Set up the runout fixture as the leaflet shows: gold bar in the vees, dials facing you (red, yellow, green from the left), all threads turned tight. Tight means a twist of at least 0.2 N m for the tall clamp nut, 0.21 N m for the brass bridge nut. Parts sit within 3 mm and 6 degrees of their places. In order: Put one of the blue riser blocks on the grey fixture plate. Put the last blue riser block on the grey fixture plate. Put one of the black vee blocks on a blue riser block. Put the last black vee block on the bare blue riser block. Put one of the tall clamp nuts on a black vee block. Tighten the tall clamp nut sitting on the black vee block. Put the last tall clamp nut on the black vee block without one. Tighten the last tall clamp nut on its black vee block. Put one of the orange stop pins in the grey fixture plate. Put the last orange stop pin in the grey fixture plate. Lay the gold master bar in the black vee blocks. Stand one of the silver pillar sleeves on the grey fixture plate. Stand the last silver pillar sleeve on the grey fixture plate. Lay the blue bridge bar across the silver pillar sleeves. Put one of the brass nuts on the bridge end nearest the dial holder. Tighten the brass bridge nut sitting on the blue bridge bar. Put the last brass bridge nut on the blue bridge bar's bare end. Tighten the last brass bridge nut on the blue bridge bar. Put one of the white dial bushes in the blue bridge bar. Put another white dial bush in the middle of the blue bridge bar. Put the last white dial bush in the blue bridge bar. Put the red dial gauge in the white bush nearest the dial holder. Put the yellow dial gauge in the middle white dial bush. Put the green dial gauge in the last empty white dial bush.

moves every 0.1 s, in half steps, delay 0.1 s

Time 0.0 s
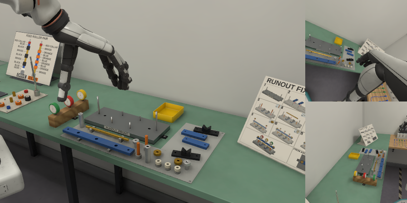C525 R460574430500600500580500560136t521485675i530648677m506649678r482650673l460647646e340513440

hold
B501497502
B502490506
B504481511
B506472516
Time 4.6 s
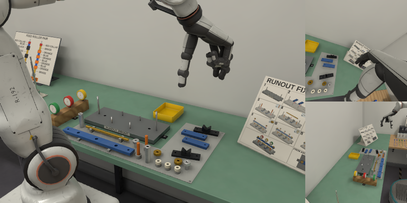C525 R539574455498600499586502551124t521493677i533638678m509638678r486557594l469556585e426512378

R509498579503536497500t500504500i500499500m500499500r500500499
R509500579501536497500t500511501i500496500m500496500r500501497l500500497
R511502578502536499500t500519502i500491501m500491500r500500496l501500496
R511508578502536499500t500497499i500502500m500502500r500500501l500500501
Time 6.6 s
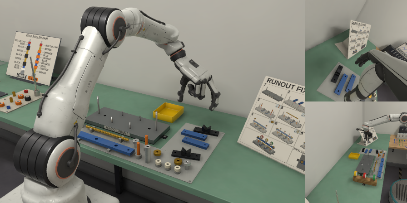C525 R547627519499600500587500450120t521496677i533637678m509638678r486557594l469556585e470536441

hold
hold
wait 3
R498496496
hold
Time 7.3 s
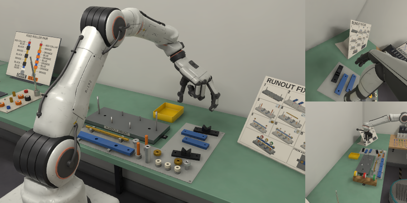C525 R547627518499600500587501450120t521496677i533637678m509638678r486557594l469556585e469535441

hold
hold
hold
R501506497e501510502
R501520497e501524502
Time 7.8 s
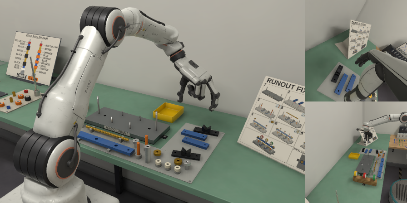C525 R546626518500600500587500451120t521496677i533637678m509638678r486557594l469556585e469535441

R499536498e501538502
R499544498e501544502
R499554498e502548504
R499548498e502546504
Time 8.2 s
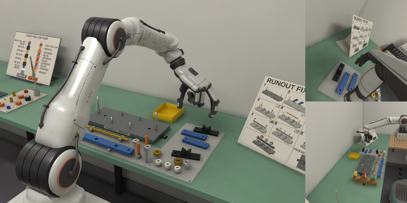C525 R547635518499600500587501450120t521496677i533637678m509638678r486557594l469556585e469542441

R499542498e501544502
R499538498e500544500
R499540498e501544502
R499540498e501544502
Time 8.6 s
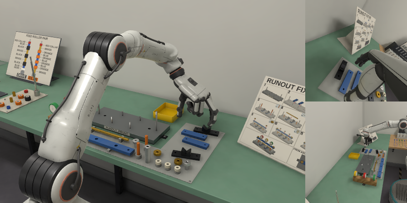C525 R546644518499600500587500450120t521496677i533637678m509638678r486557594l469556585e469552441

R501538497e501544502
R501534497e500544500
R499524498e499538498
R499510498
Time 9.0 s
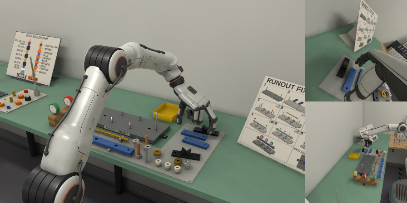C525 R547654518499600500587500450120t521496677i533637678m509638678r486557594l469556585e469561441

hold
hold
hold
hold
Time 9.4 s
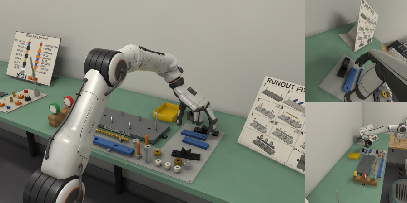C525 R547654518500600500587500451120t521496677i533637678m509638678r486557594l469556585e469563441

R499514498
R498528496500502500500
R498532496
R499524498500500500500
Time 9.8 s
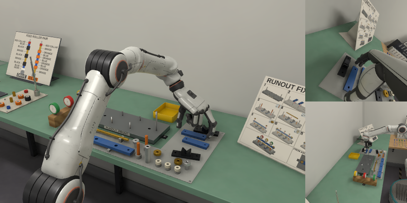C525 R546659518499600500586500450120t521496677i533637678m509638678r486557594l469556585e470564442

R499518498
R499514498
R499508498
R499504498
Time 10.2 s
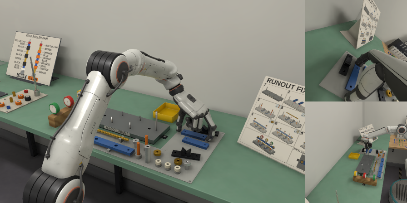C525 R546662518500600500587500450120t521496677i533637678m509638678r486557594l469556585e470565443

hold
Rt500502500i500498500m500497500
Rt500504500i500495500m500495500
Rt500504500m500494500
Rt500504500i500495500
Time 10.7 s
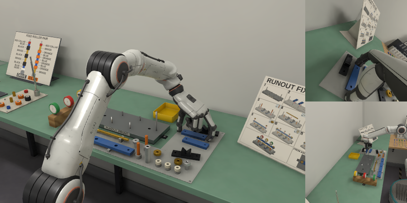C525 R547663518500600499587499450115t522498677i533633678m508637677r486557594l469556585e470566443

Rt500504500i500495500m500494501
Rt500505500i501500500m500494501
Rt500505500
Rt500499500
hold
